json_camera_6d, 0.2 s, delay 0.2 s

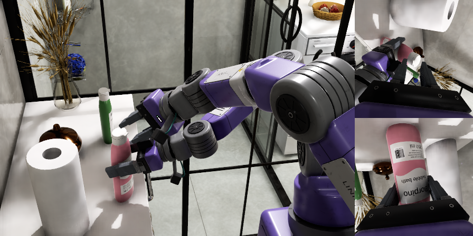R -155 107 1046, -94 25 22, -4 57 -82, 69. L -105 28 974, -71 36 60, -59 -77 -23, 35. Camera 791, 0 -83 -56
{"right": {"position": [-0.155, 0.107, 1.046], "rotation": [0.337, 0.784, 0.521, -0.043, 0.566, -0.823], "gripper": 0.069}, "left": {"position": [-0.105, 0.028, 0.974], "rotation": [-0.381, 0.521, -0.764, -0.592, -0.772, -0.231], "gripper": 0.035}}

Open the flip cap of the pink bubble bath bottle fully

{"right": {"position": [-0.155, 0.109, 1.047], "rotation": [0.340, 0.785, 0.517, -0.041, 0.562, -0.826], "gripper": 0.059}, "left": {"position": [-0.113, 0.030, 0.980], "rotation": [-0.389, 0.519, -0.761, -0.590, -0.775, -0.227], "gripper": 0.035}}
